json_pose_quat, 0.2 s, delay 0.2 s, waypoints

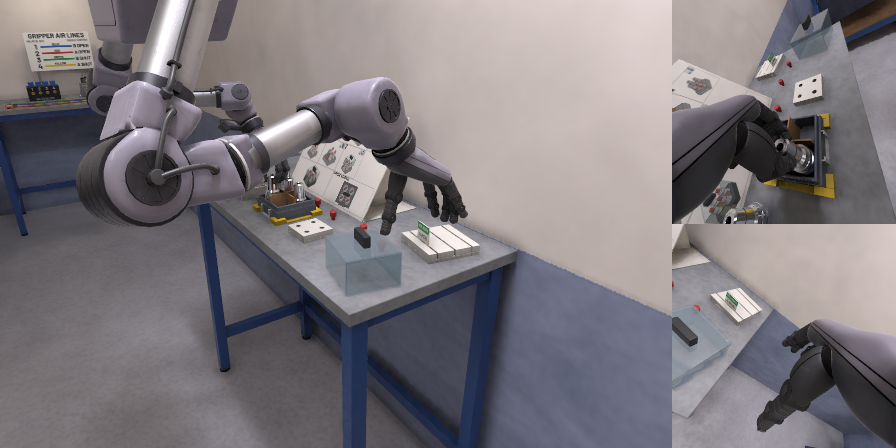R 283 -312 196, 0 0 -100, 100 0 0, 96, tips 15 -12 123, 26 105 124, 5 106 125, -16 106 122, -40 102 103. L 313 312 99, 0 0 -100, -50 86 0, 21, tips 15 -30 124, 22 -66 125, 5 -67 125, -12 -43 56, -28 -40 51. Base. Camera -210 -852 501, 49 78 -40, 84 -54 -1
{"right": {"position": [0.283, -0.312, 0.196], "rotation": [0.000, 0.707, 0.707, -0.001], "gripper": 0.096, "thumb": [0.015, -0.012, 0.123], "index": [0.026, 0.105, 0.124], "middle": [0.005, 0.106, 0.125], "ring": [-0.016, 0.106, 0.122], "little": [-0.040, 0.102, 0.103]}, "left": {"position": [0.313, 0.312, 0.099], "rotation": [0.000, 0.261, -0.965, 0.001], "gripper": 0.021, "thumb": [0.015, -0.030, 0.124], "index": [0.022, -0.066, 0.125], "middle": [0.005, -0.067, 0.125], "ring": [-0.012, -0.043, 0.056], "little": [-0.028, -0.040, 0.051]}, "base": [0.000, 0.000, 0.000]}

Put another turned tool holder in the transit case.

{"right": {"position": [0.284, -0.312, 0.196], "rotation": [0.000, 0.707, 0.707, 0.000]}, "left": {"position": [0.313, 0.312, 0.079], "rotation": [-0.001, 0.261, -0.965, 0.000], "gripper": 0.007, "thumb": [0.019, -0.064, 0.108], "index": [0.021, -0.049, 0.119], "middle": [0.005, -0.047, 0.116], "little": [-0.027, -0.040, 0.051]}}
